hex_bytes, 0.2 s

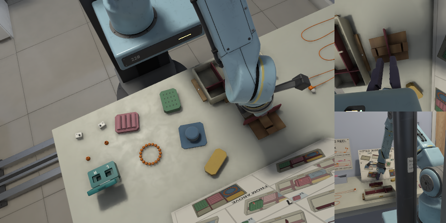R 152 574 275, 31 94 13, 40 0 -92, 15. Base. Camera 1419, -12 89 44, 99 13 0

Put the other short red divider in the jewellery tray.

80880090380F81880FCAA800800800
